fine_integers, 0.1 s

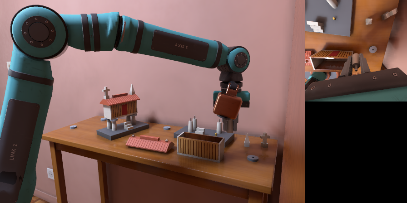R 761 152 101, 0 0 -100, 94 -34 0, 21. Camera 448 -567 349, 7 98 -20, 100 -8 -4
76055,15188,10115,25687,18030,-54,2053

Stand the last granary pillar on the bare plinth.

76079,21575,9068,25716,18058,15,0
